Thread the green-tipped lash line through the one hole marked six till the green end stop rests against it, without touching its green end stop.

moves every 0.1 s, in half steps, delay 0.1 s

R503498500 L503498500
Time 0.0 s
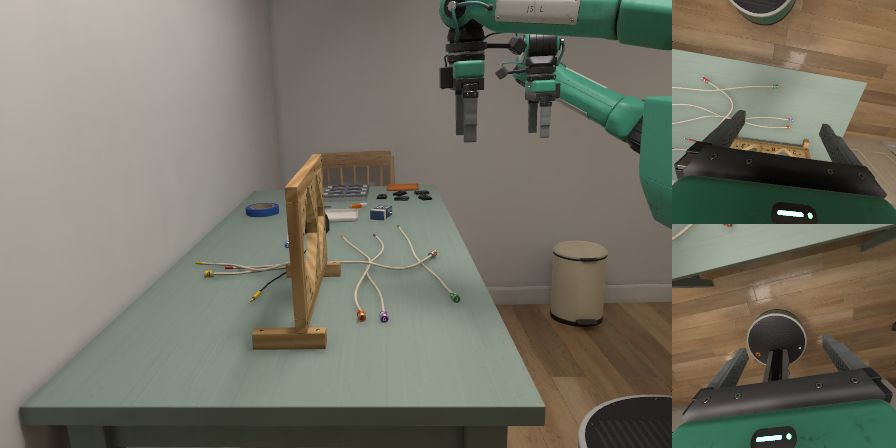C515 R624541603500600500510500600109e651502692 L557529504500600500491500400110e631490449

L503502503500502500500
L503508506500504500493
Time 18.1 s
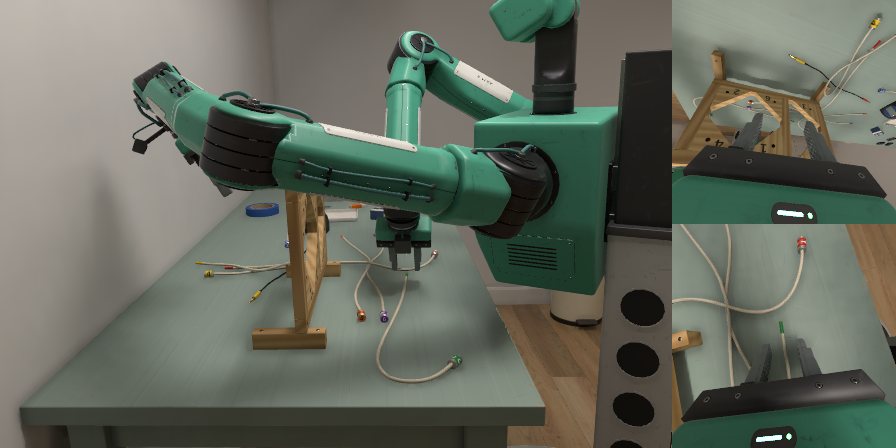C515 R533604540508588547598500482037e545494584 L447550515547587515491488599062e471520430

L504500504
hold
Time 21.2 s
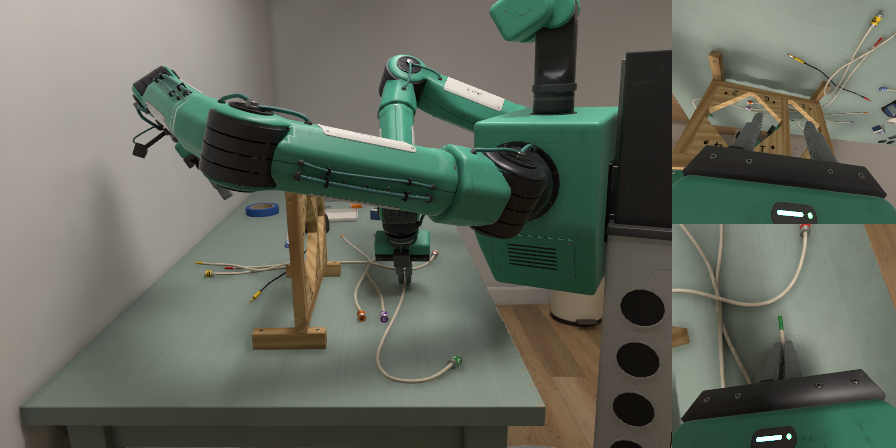C515 R532609540508588547599500483004e541504588 L447551515547587515492487599065e471520430

R496454496501488501500 L502536516508508491500
R490440496501482501500 L506550517512512487500
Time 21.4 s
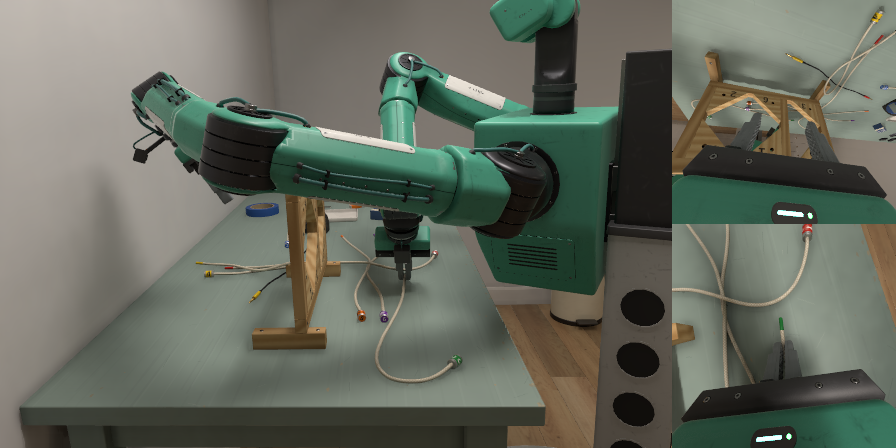C515 R532605540506588547599500487004e542502588 L447554517550585516495485599066e470522431

R486438492503474503500 L515562514516516483500e489542506
R484446491503470503500 L524568509519518480490e492544500
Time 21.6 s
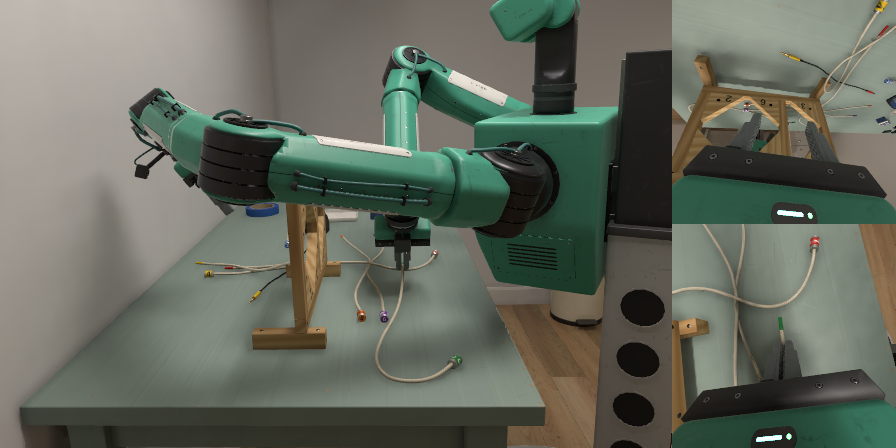C515 R530598539501588548600501496004e544498589 L448561519556581517499480598066e469527432

R483464486504466504500 L535570500522518480500e494546492
R480476486504464504500 L545570493522518480491
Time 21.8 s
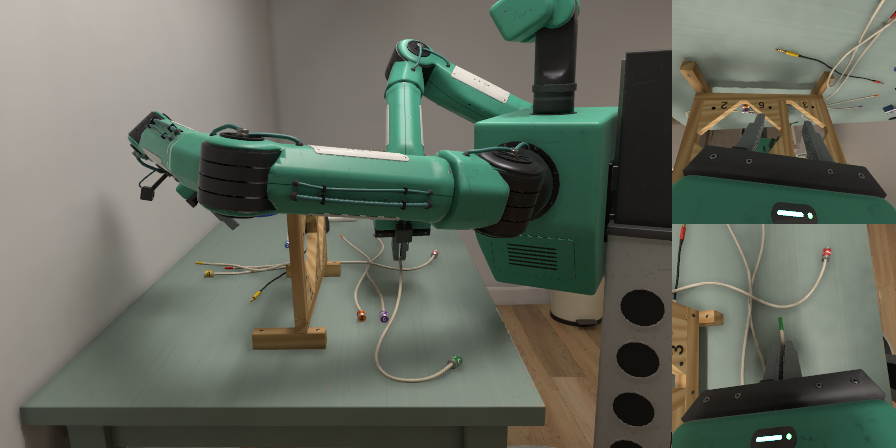C515 R528594537494587549600502509004e545495588 L452569519564575519504472596056e468531431

R478486485504464504500 L551568490522516477500
R477488484503462503500 L554564493523514475493
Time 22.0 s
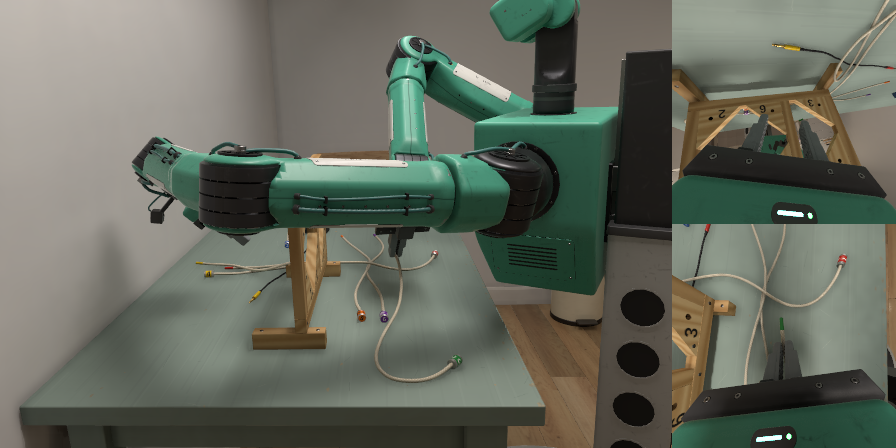C515 R526593536488586549598503518004e546495587 L455574518569570520507466594047e469534429

R477488484503462503500 L557562498523514475500
R478488485504462504500 L560556504522512477496e501544493
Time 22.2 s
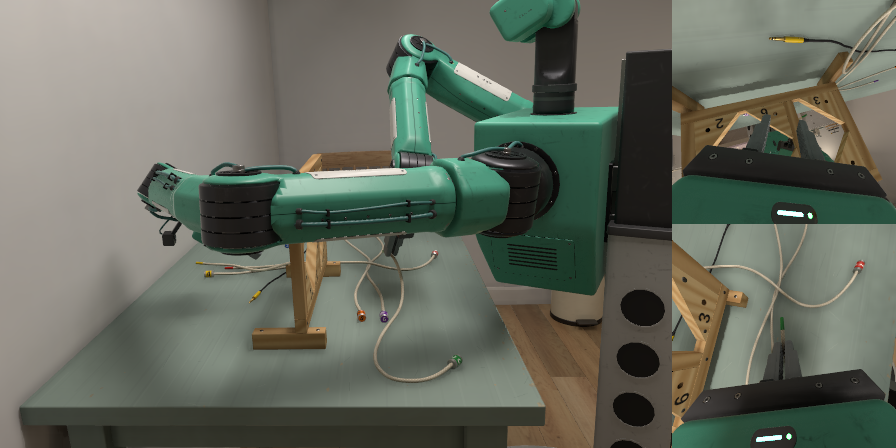C515 R523592534479585547593503535004e546494586 L462583517578559522508455589040e469543426

R480488484504464504500 L555544508521510481500e501532496
R480486484504462504500 L550534508517508485500
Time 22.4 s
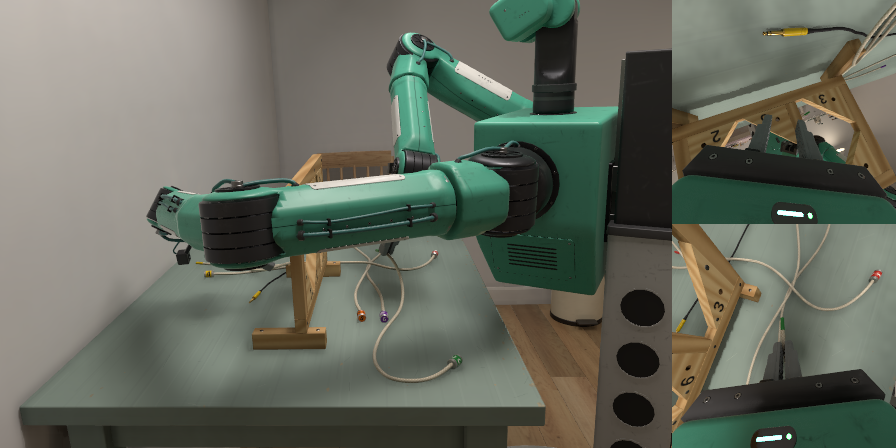C515 R521591533473584546589504545004e546493585 L467587518582553523508450586036e469545426

R478486482503464503500 L537522505511504488500
R480488484503464503500 L527512503507502493500
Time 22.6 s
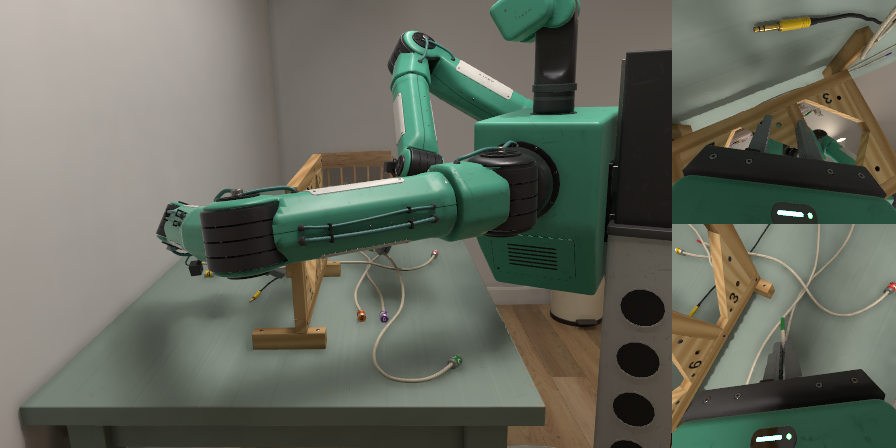C515 R518589530465583542581504559004e547492585 L472591519585546524507444582036e469549425

R481488482504464504500 L514506502
R480488481504462504500e507490501 L507500501
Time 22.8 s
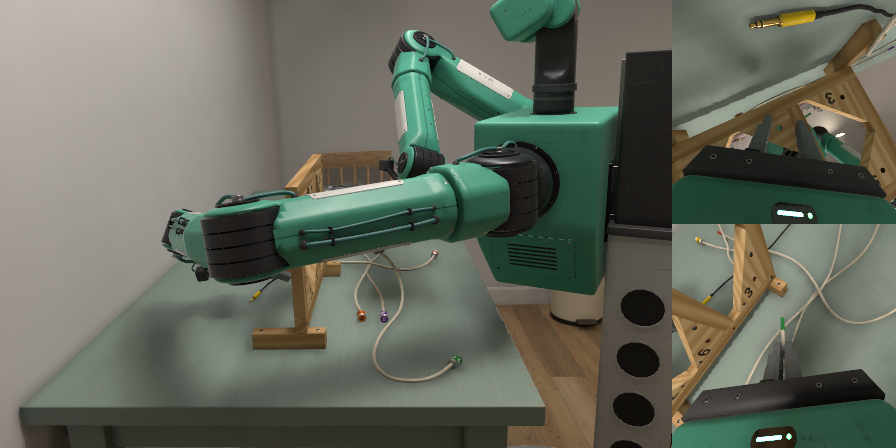C515 R515588528458582539572504569004e547491585 L474592519586545524507443582036e469550425

R480492481503464503500
R481496479503464503500
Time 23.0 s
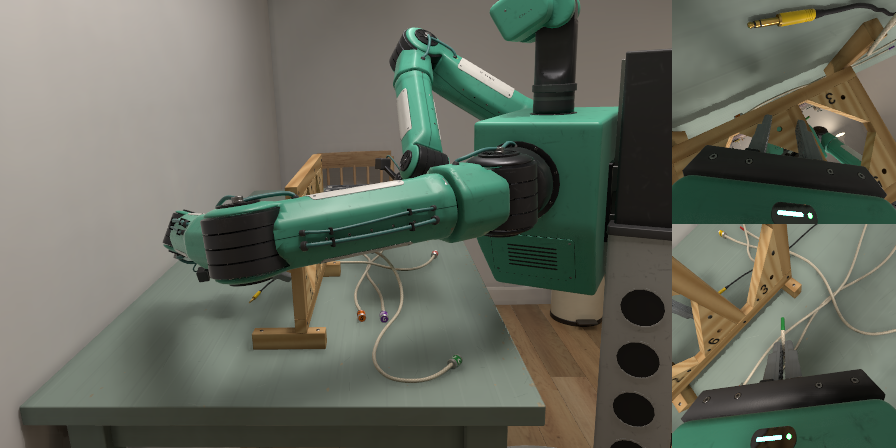C515 R514587527454581535564504576004e548491585 L474592519586545524507443582036e470550425

R481502479502464504500
R481506477504462504500
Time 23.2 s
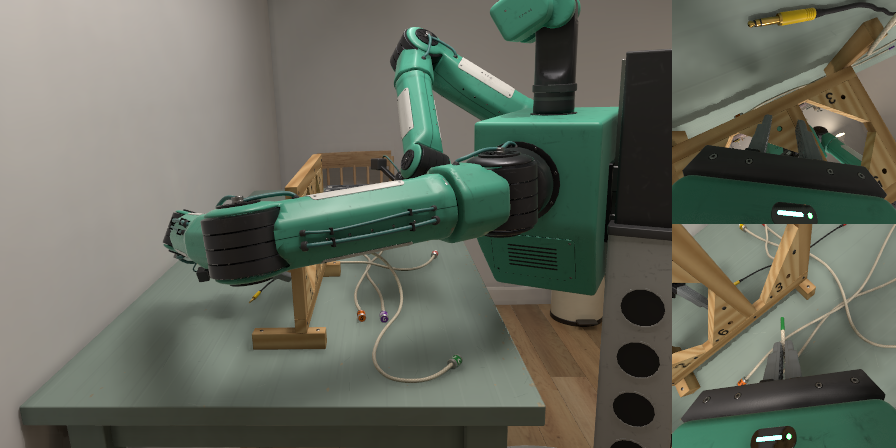C515 R511587524449581530554503584004e548490585 L474592519586545524507443582036e470550425

R481508477504462504500
R482510475503462503500
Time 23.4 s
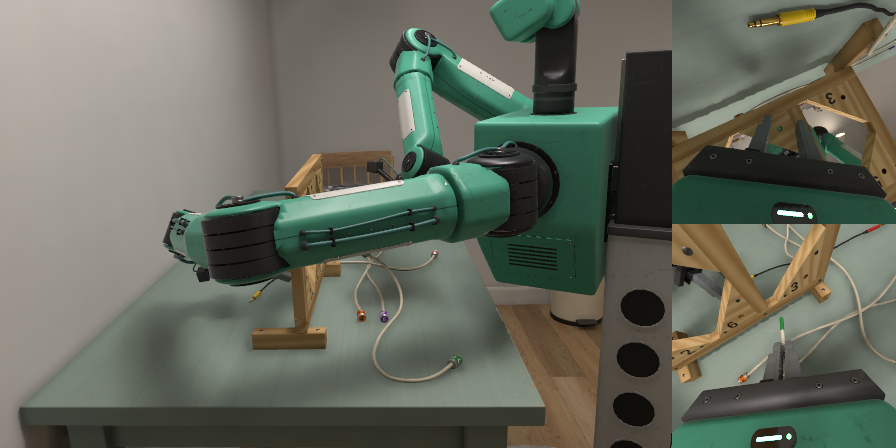C515 R508588521443579522539502592004e548491586 L474592519586545524507443582036e470550425

R482510475503462503500
R482510478503466503500
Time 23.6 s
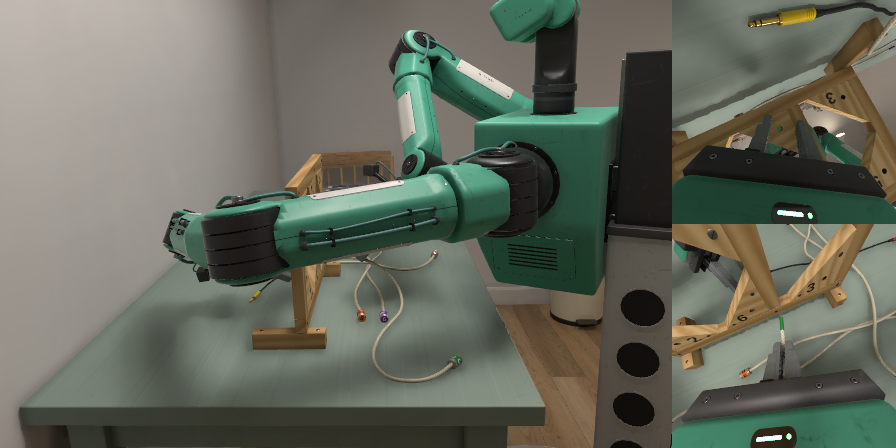C515 R506590519440578515525501597004e547492587 L474592519586545524507443582036e470550425

R484506482503472503500
R485504486500478503500
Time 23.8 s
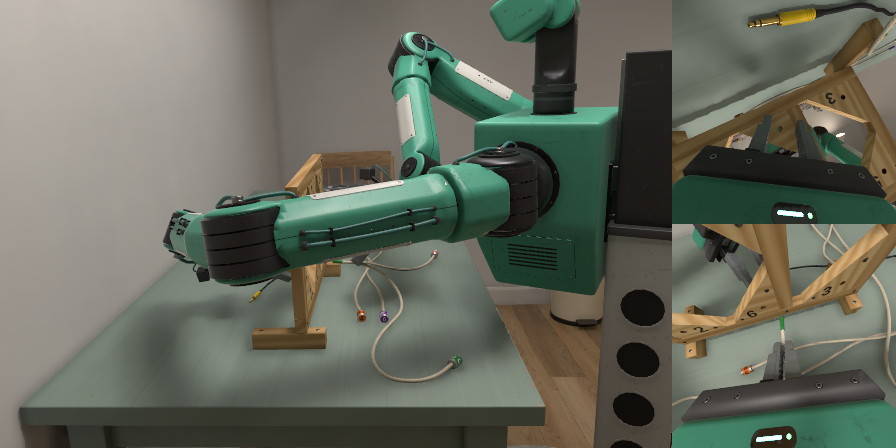C515 R504591517438578509515500599004e547493587 L474592519586545524507443582036e470550425

R488502492501488501500
R491500497501494501500
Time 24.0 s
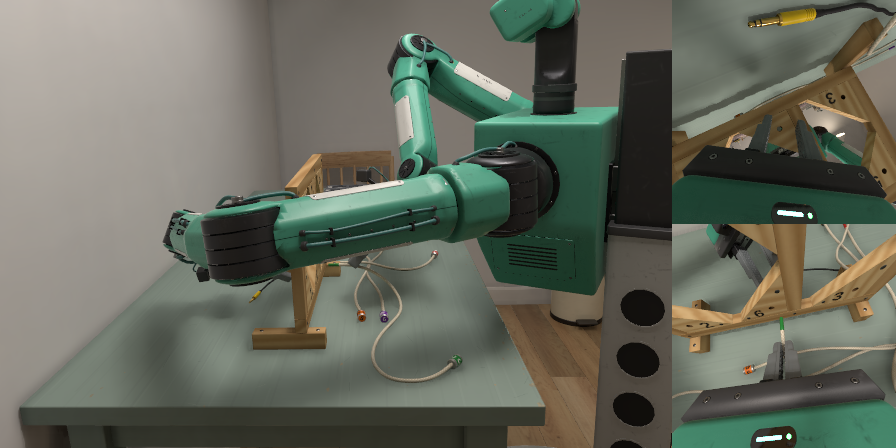C515 R503591516437577506510500600004e547494588 L474592519586545524507443582036e470550425

R496498499
R500498500
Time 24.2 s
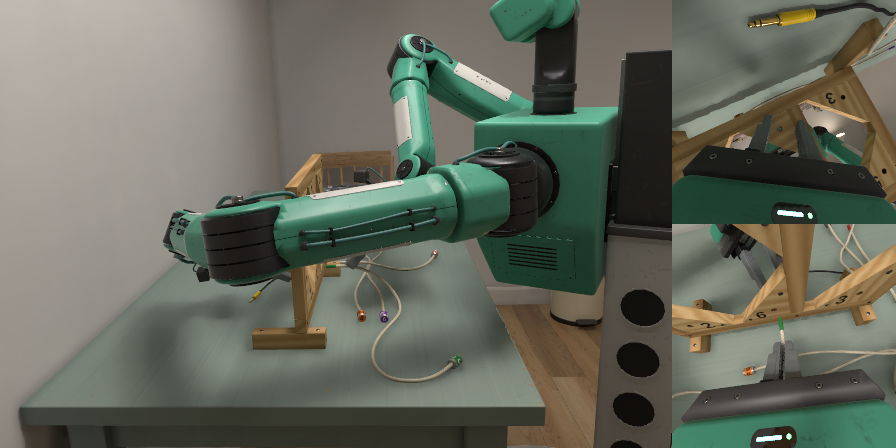C515 R502591515437577506508500600004e546494588 L474592519586545524507443582036e470550425

R501498501
hold
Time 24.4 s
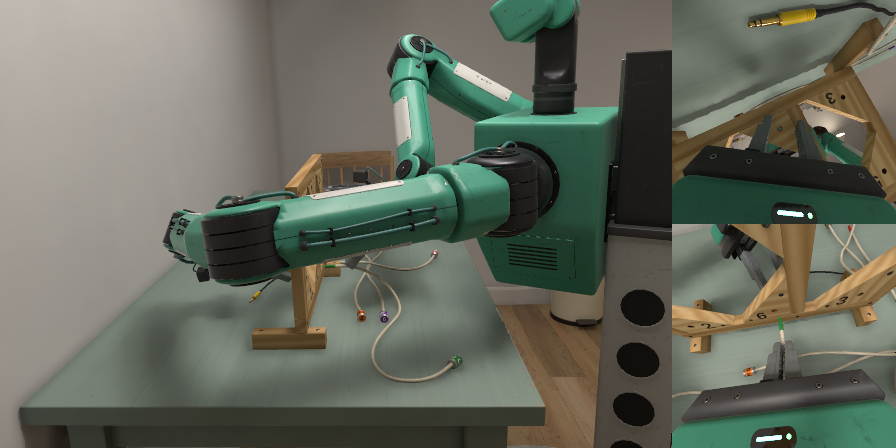C515 R502591515437577506508500600004e546494588 L474592519586545524507443582036e470550425

hold
hold
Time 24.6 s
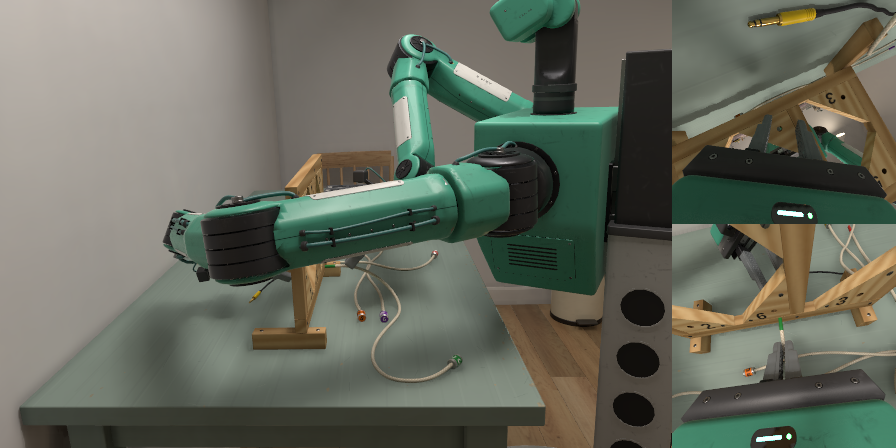C515 R502591515437577506508500600004e546494588 L474592519586545524507443582036e470550425

R500498497 L506498500500500500497
R496496493 L511498500
R491496492 L514498500500500500496
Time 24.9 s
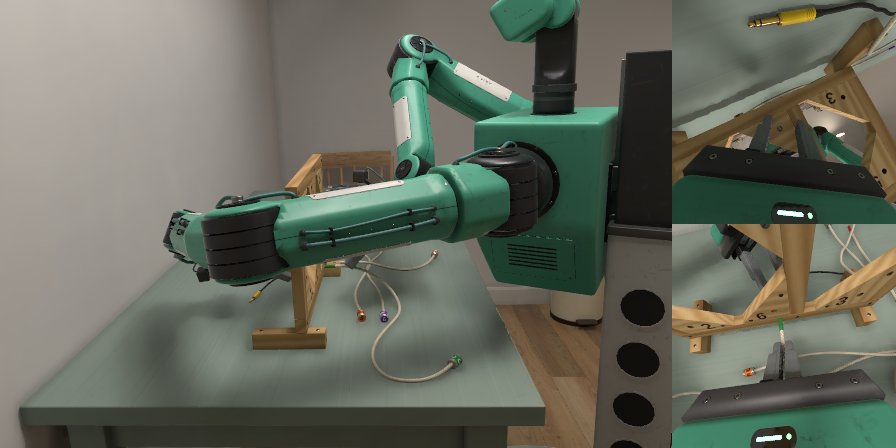C515 R501591515437577506508500600004e546494588 L474592519586545524507443582033e470550425

R488496492 L516498498500500500493
R486498498 L516500498
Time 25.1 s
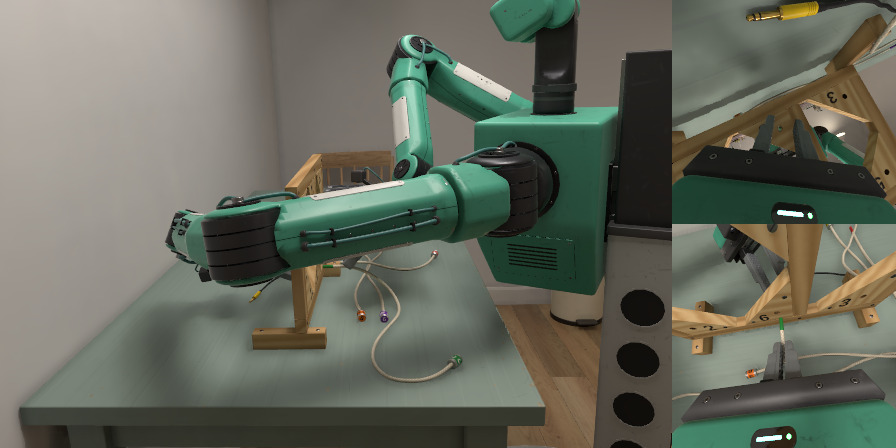C515 R500591514437577506508500600004e546494587 L475592519586545524507443582026e470550424

R483498501e499500499 L517500499
R480498503 L514498500
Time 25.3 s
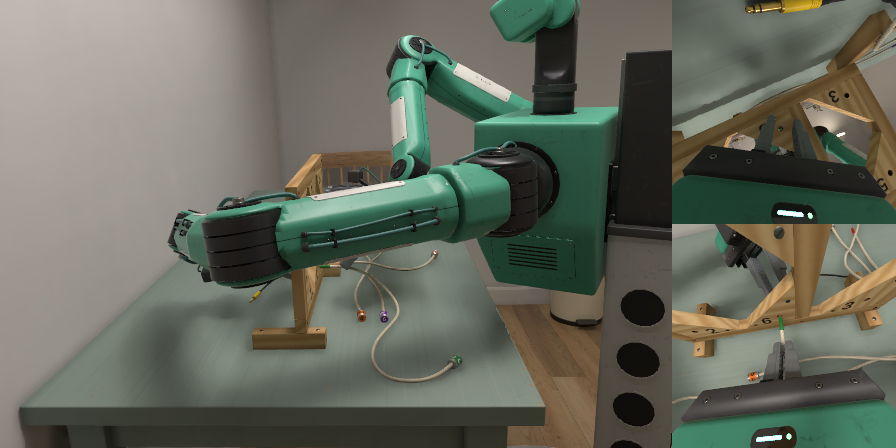C515 R499591514437577506508500600004e546495587 L476592519586545524507443582026e470550423

R477496504 L511498500
R475498504
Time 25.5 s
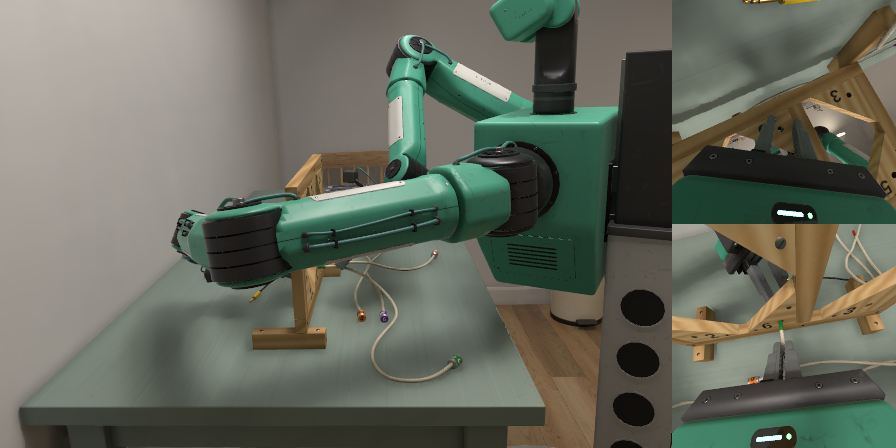C515 R496591514437577506508500600004e546494586 L478592519586545524507443582026e470550423

R472498504
R476498502
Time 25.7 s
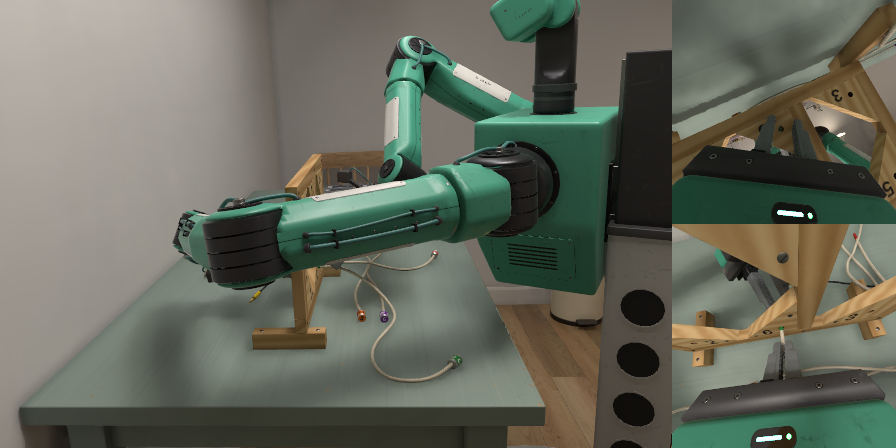C515 R492591514437577506508500600004e545495587 L478592519586545524507443582026e471550423

R482498502
R492498500
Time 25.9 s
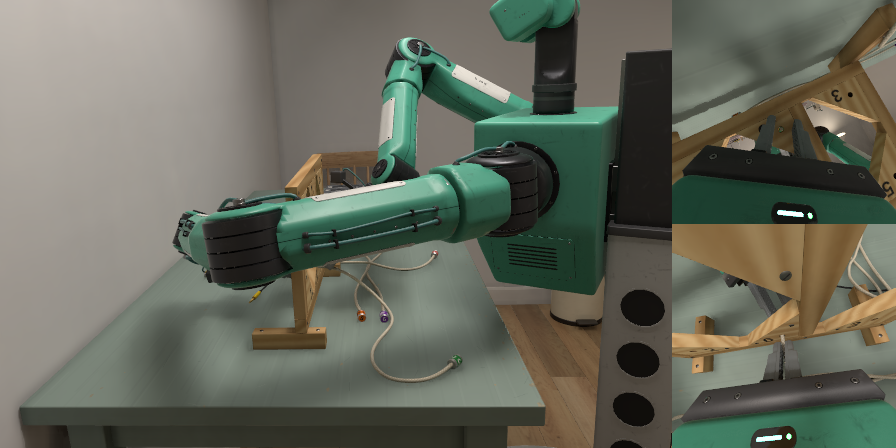C515 R490591515437577506508500600004e545496587 L478592519586545524507443582026e471550423

hold
R503498500
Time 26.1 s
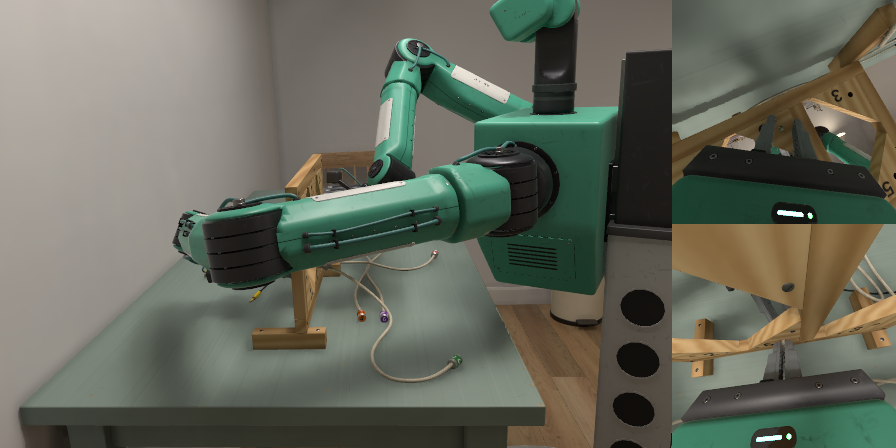C515 R489591515437577506509500600004e545496587 L478592519586545524507443582026e471550423

hold
L503498500500500500474
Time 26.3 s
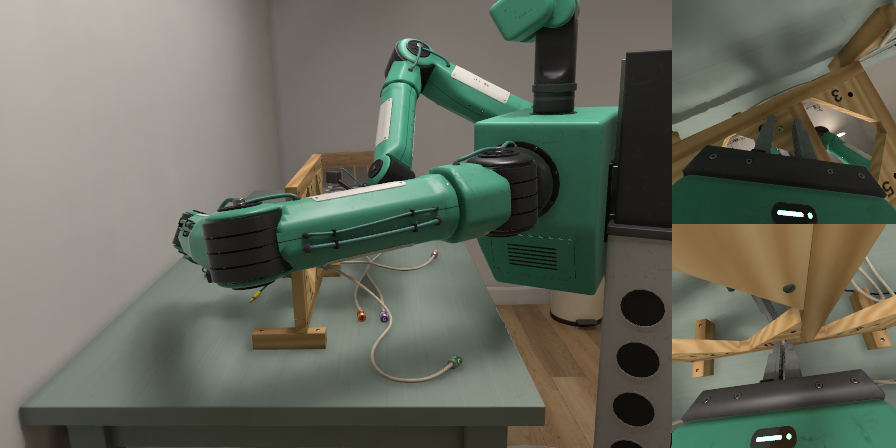C515 R489591515436577506508500600004e545496587 L478592519586545524507443582026e471550423

hold
hold
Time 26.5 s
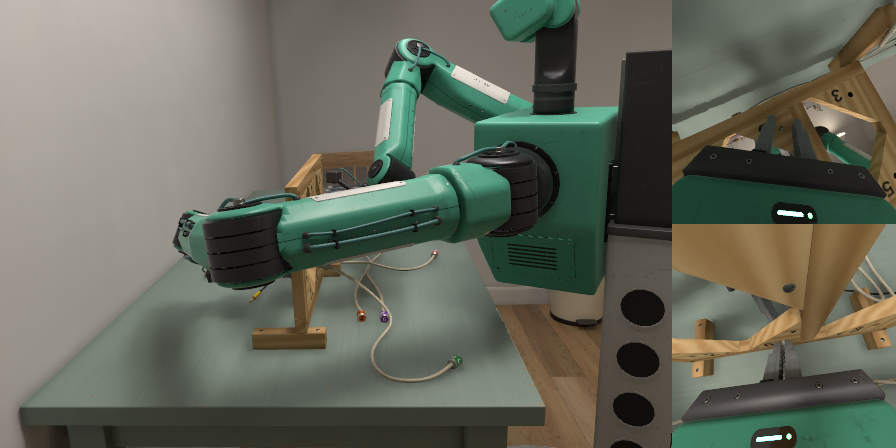C515 R489591515437577506508500600004e545496587 L478592518586545524507443582006e471550423

hold
R501498501500500500526
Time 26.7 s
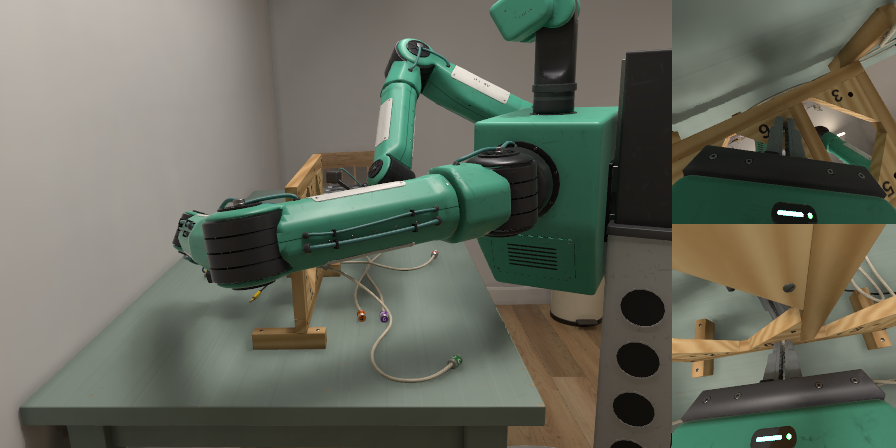C515 R489591515437577506508500600004e545496587 L478592518586545524507443582005e471550423

hold
hold
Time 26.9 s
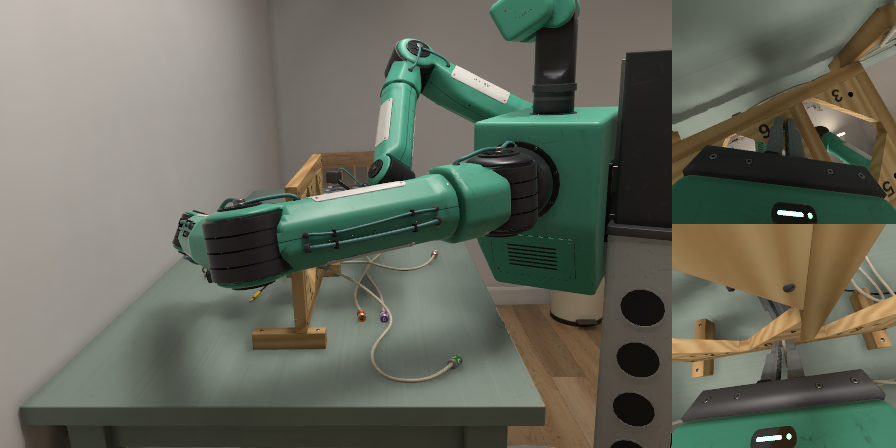C515 R489591515437577506508500600019e545496587 L478592518586545524507443582005e471550423

hold
R506496500
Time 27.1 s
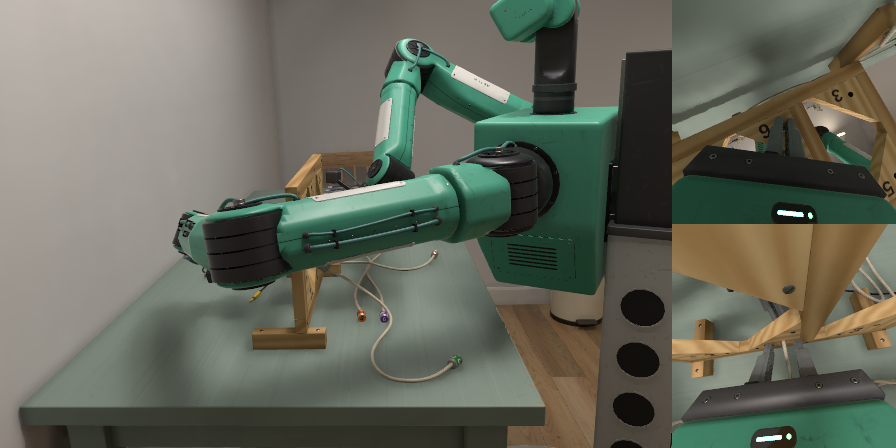C515 R489591515437577506508500600030e545496587 L478592518586545524507443582005e471550423

R511488500 L496498499497498503500
R517476499 L486496498495496506500
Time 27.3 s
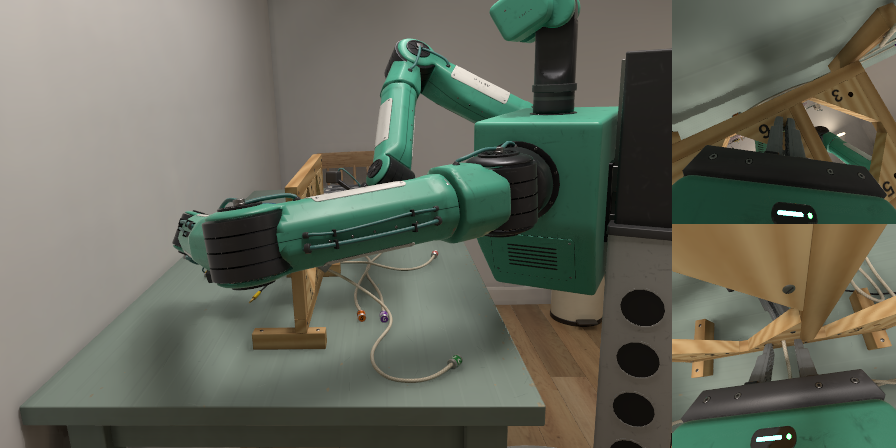C515 R489590515437577506508500600030e545496587 L478592518586545524507443582005e471550422

R525454499 L470496494492490509500
R532432498 L456496491488486513500
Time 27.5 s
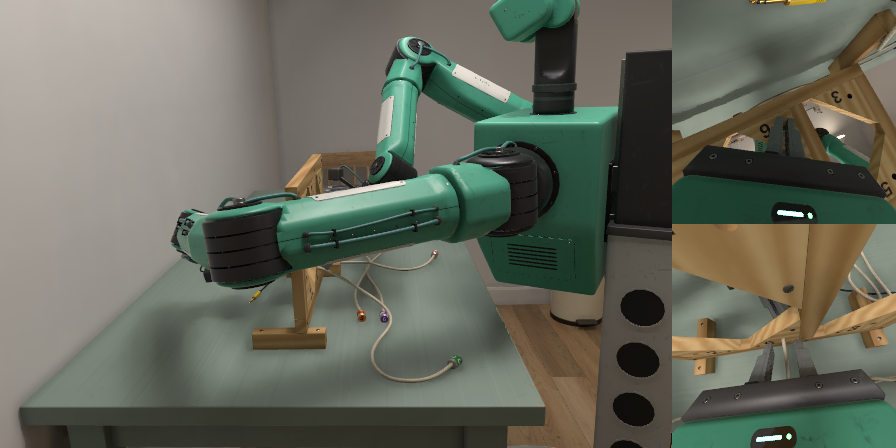C515 R490589514437577505508500600030e546495587 L477592518585547525507444583005e471550422

R535412497 L442496486484480517500e500478494
R534402496e524472512 L434496479478478520500e504472493
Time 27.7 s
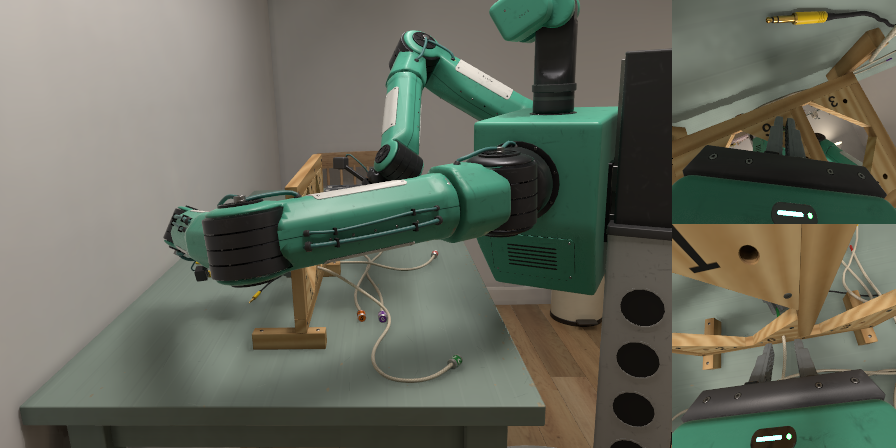C515 R494580514437577505508500600030e551488590 L471592517580553527504449586005e471547421

R528406499e543454518 L434496468477476522500e508474483
R521420501e544456511 L442496457479478522500e513480474
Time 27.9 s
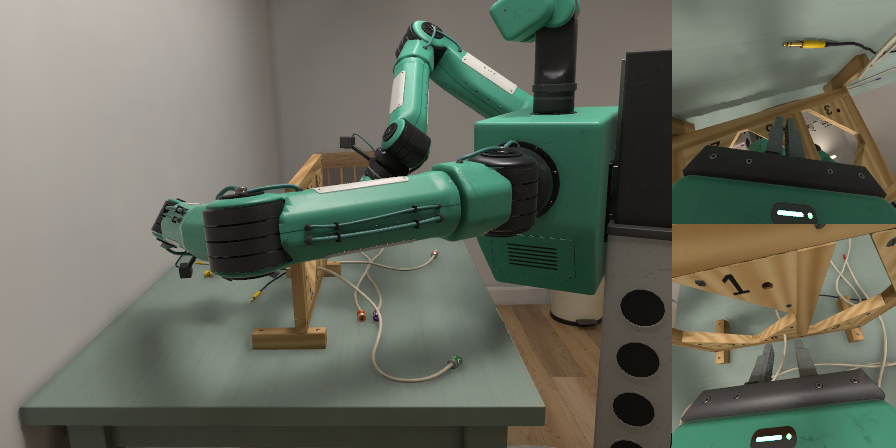C515 R497571514436577506508499600030e552486591 L465592515575559529501455589005e471545420

R516440498 L449494441479476522500e521484460
R510462498 L455494431479476522500e525482455
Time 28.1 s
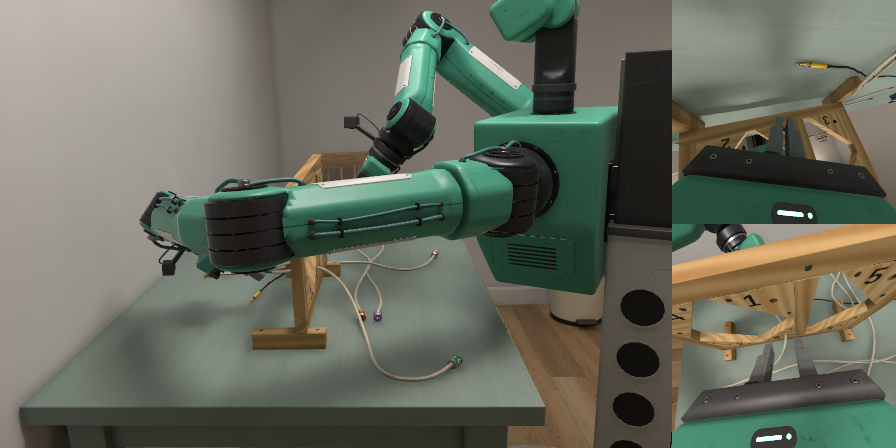C515 R499561514437577505508500600030e559480593 L457591509566568531495463593005e474542415

R506484500 L457496426479478522500
L459494423478478520500
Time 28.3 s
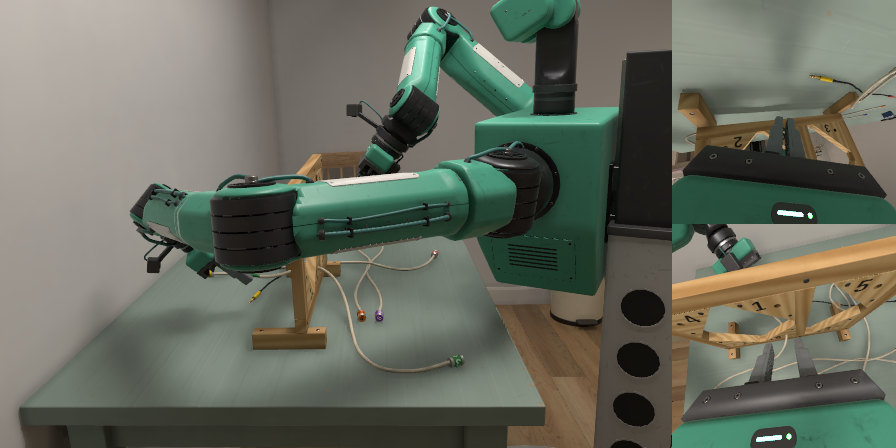C515 R500558513437577505508500600030e560480593 L452591501558576531489470595005e478541409

L459492423478478520500
L459494421477476522500
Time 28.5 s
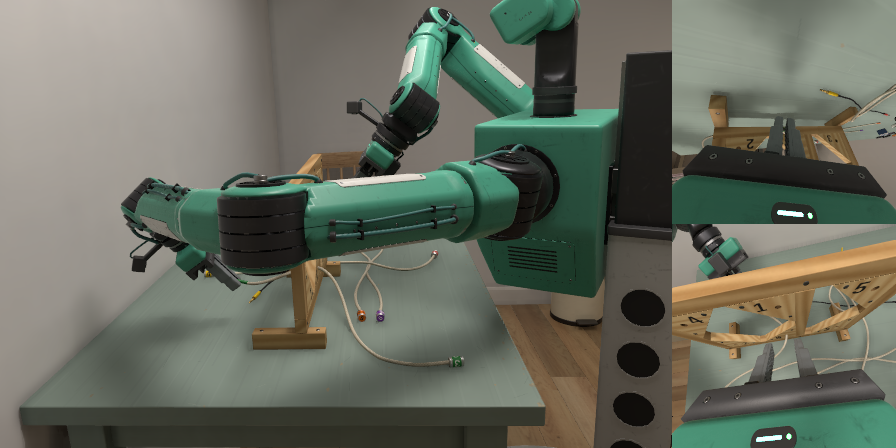C515 R500558514437577505508500600030e560479593 L448591495551580530485474595005e479540407

L461494419478478520500e530496459
L462494418481480520500e529496464
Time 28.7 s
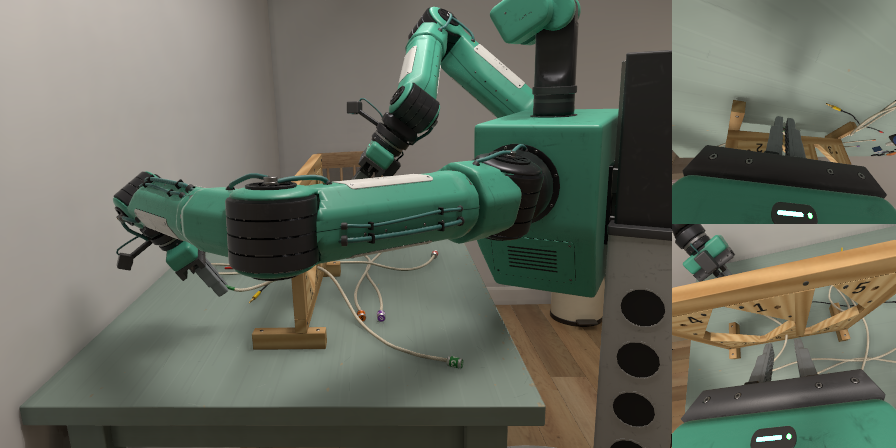C515 R500558514437577506508500600030e560479593 L444590487542586527478481596005e483540402

L463494411482480519500e533496462
L466496402482482516500
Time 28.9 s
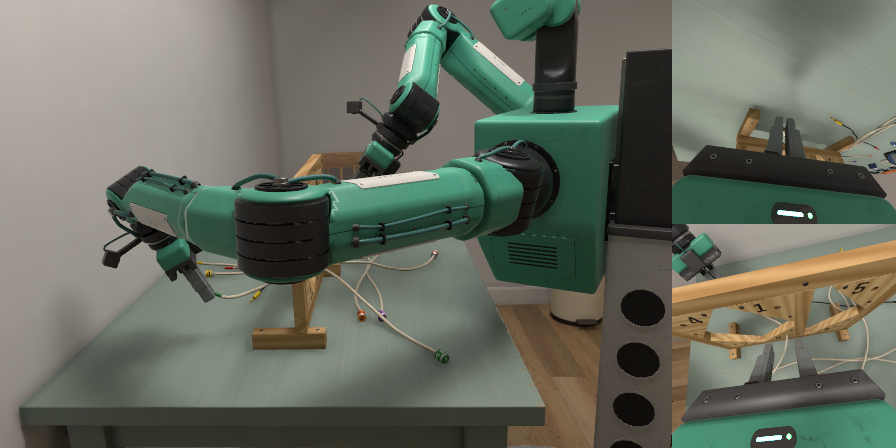C515 R500558514437577506509500600030e560478593 L440590478534591524472486595005e486540398

R501494501 L470494395483484515500
L471494393486486515500
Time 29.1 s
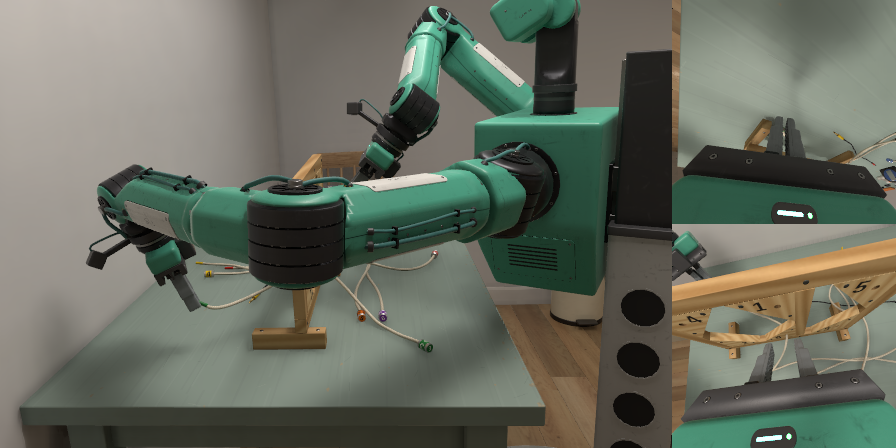C515 R500558514437577506508500600030e560479593 L435590465526595519465491593005e492541391

L473494392488488513500
L474496393488488510500
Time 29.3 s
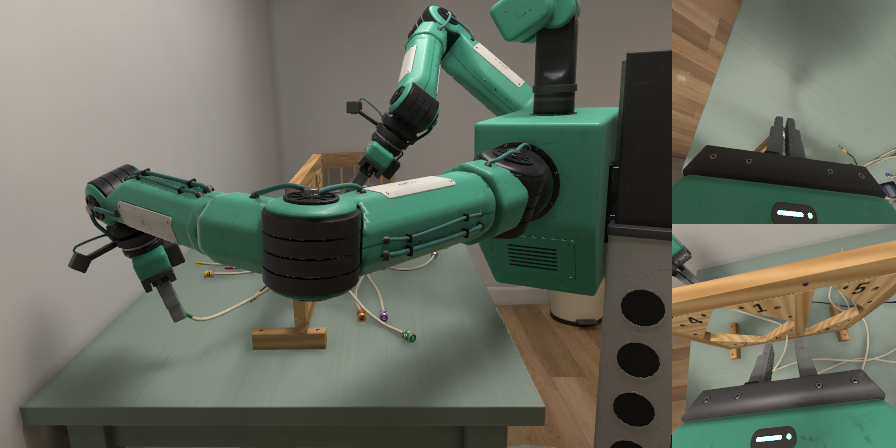C515 R500558514437577506508500600030e560479593 L432589456521596517461492592005e494542389

L474496390486486512500
L474496390486488512500
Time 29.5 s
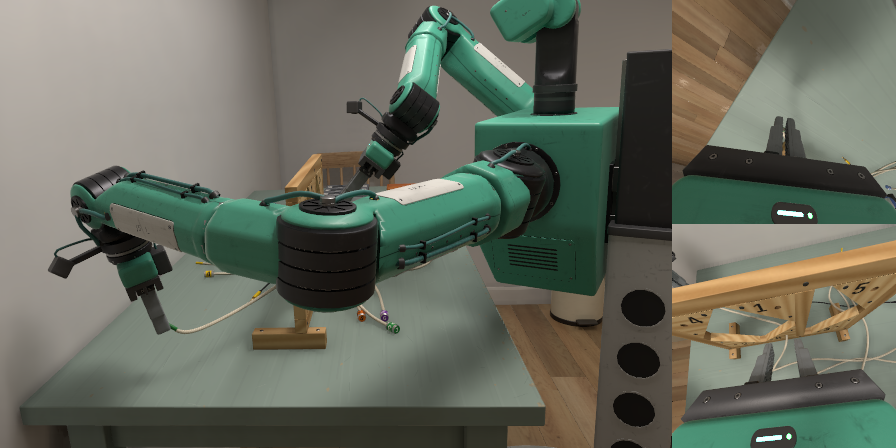C515 R500558514437577506508500600030e560479593 L428589442516598513456495590005e500544384

L474494390488488513500
L474494393488488513500
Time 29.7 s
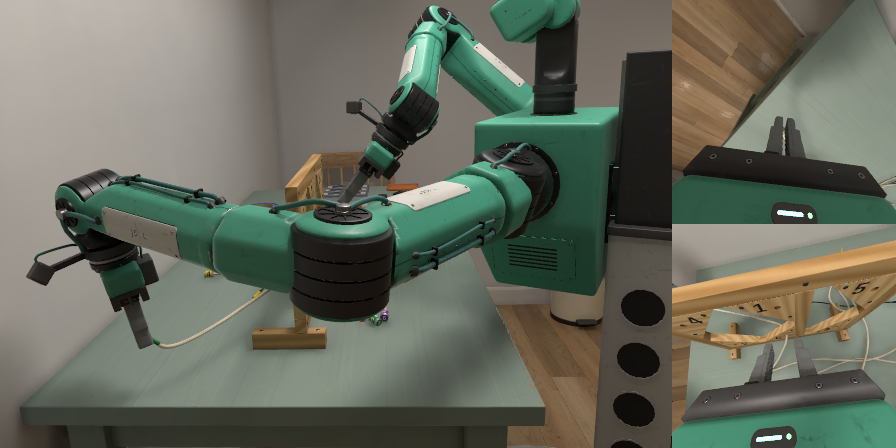C515 R500558514437577506508500600030e560479593 L426589430511599509452497588005e503545382

L475494395489488512500
L476494400488488510500
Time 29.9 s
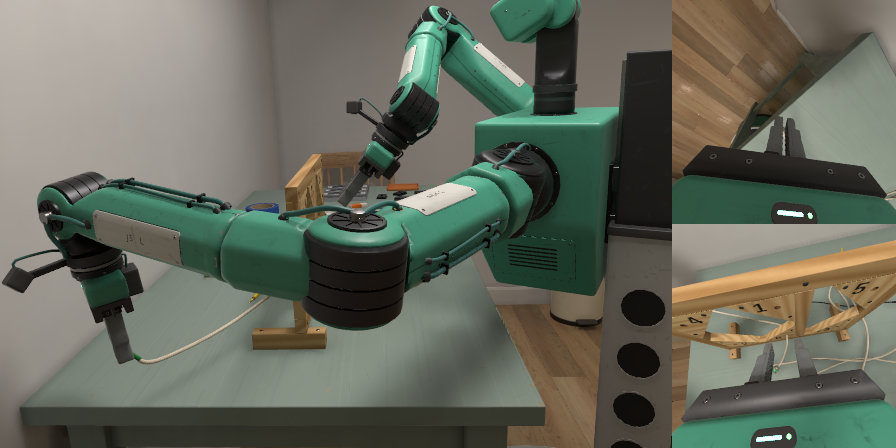C515 R500558514437577506508500600030e560479593 L423589418506600506448498586005e505546380

L478496416489490509500
L481496433493494507500
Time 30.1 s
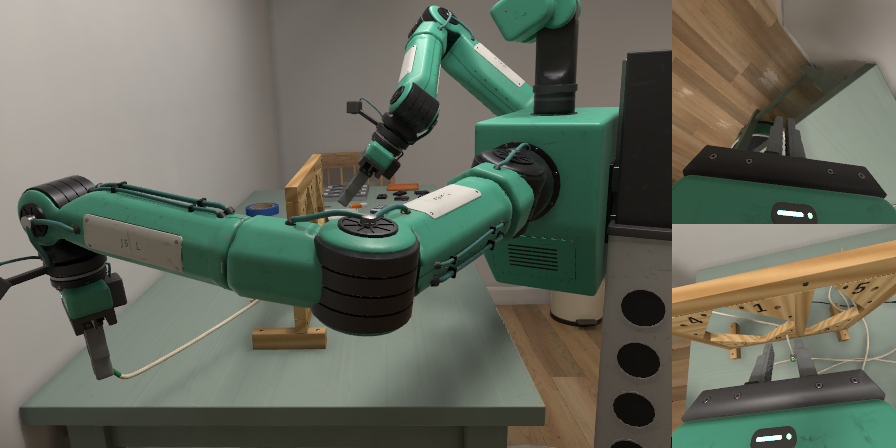C515 R500558514437577506508500600030e560479593 L420588408503600502445500583005e507546379

L486496451496496504500
L486496465497498503500
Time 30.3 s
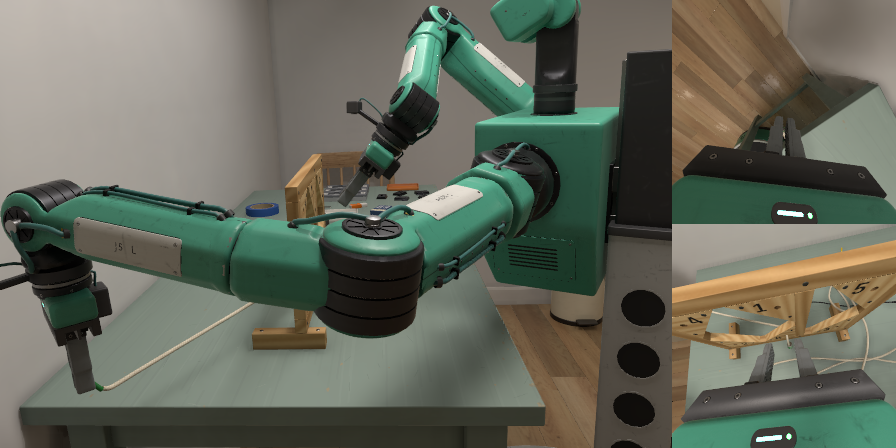C515 R500558514437577506508500600030e560479594 L418588403501600501443500582005e507547379

L489496476
L492496485
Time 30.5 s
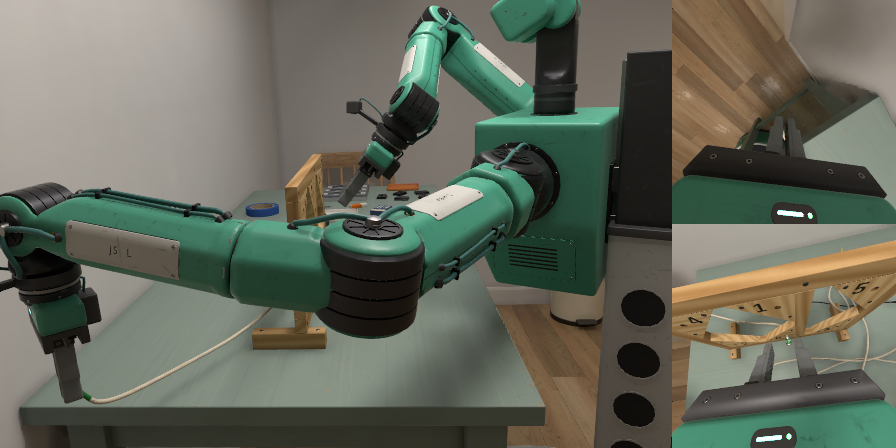C515 R500558514437577506508500600030e560479594 L416588398501600500443500582005e506546379

L495498490
L498498493
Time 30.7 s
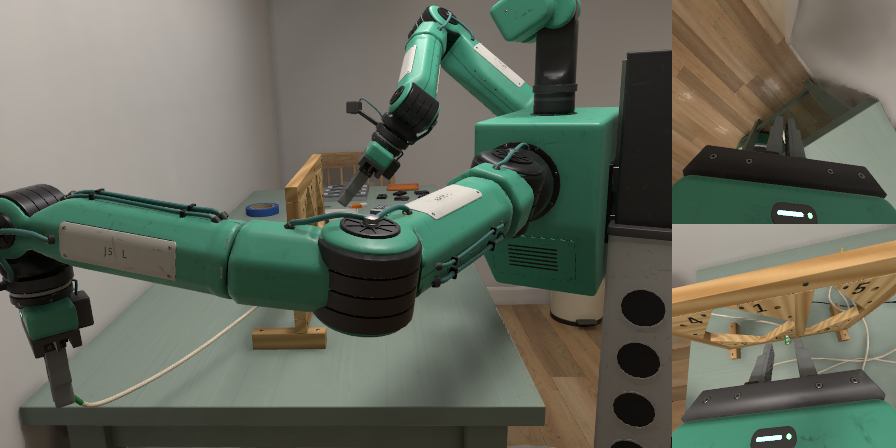C515 R500558514437577506508500600030e560479594 L416588397500600500443500582005e506546379

hold
hold
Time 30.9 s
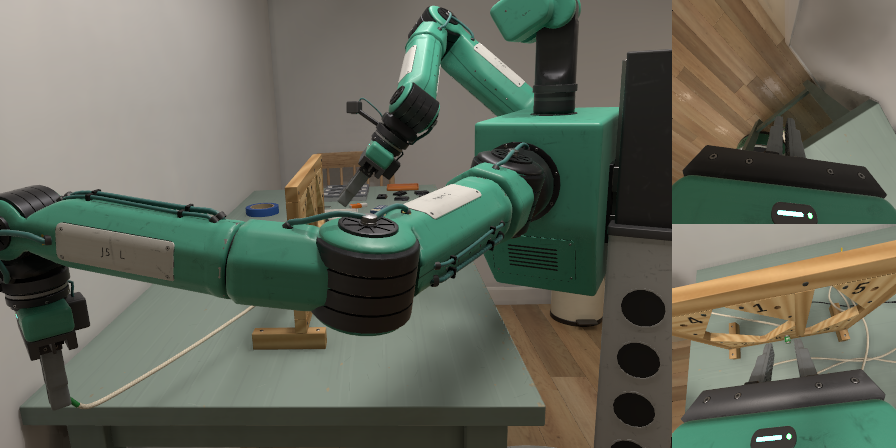C515 R500558514437577506508500600030e560479594 L415588396500600500443500582005e506546380

L503496500
hold
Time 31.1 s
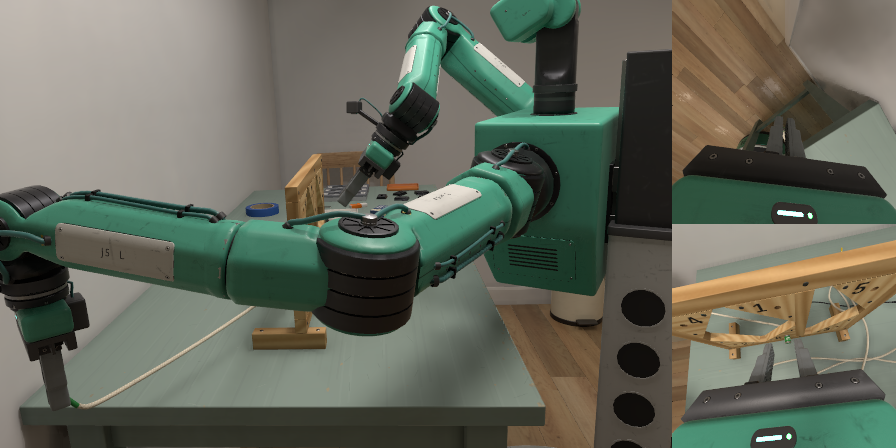C515 R500558514437577506508500600030e560479594 L415588396500600500443500582005e506546380

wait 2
L503498514
L501500531
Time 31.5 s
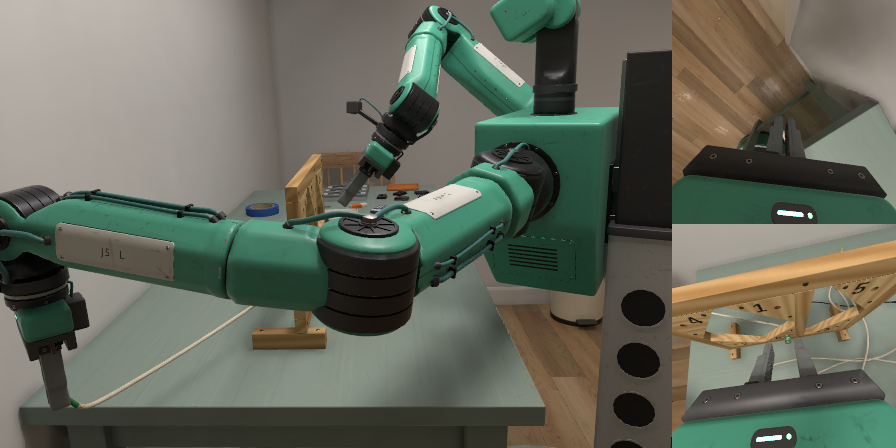C515 R500558514437577506508500600030e560479594 L415588396500600500443500582005e506546380

L500500555
L501502578
